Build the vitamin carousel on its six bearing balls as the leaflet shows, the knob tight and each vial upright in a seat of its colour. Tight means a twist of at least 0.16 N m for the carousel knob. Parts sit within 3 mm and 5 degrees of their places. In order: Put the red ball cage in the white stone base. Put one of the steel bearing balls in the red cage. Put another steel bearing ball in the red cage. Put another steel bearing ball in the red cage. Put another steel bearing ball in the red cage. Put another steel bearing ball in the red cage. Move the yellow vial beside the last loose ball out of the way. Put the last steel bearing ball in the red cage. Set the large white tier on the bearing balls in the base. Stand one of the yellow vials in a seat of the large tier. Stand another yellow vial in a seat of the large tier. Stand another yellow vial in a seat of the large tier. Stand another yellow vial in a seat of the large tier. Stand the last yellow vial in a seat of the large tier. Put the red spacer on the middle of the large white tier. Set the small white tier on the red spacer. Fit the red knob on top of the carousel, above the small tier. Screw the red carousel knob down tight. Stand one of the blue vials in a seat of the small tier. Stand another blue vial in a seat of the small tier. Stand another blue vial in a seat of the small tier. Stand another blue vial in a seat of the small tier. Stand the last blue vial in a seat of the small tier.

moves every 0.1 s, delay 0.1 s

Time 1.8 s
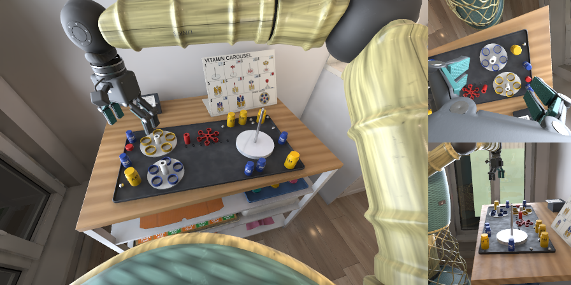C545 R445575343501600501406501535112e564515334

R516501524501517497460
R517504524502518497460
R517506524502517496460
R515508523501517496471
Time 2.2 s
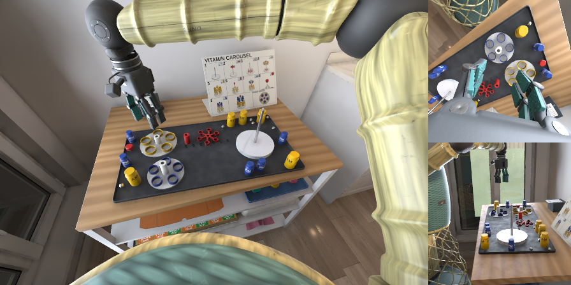C545 R452576354506600502419504558059e567512333

R514511521501517497500
R514513521502517497500
R514515520502516497500
R513517519501516496500
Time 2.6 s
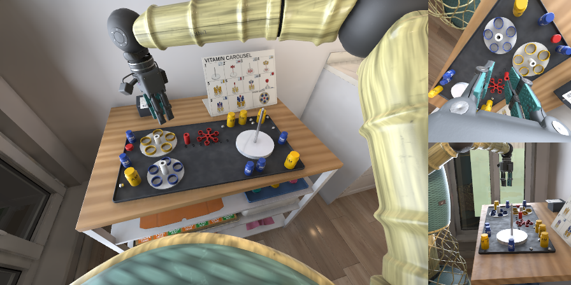C545 R458582364511599501437506577033e567512332

R513519519501517496500
R512521518502517497500
R512521517502517497500
R513521517501517497500
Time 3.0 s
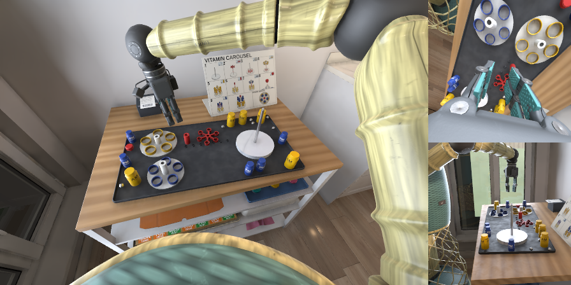C545 R464590372516599499460508591033e567514333

R512521518501517497500
R512520519502517497500
R513520518502517497500
R513521518501516497500
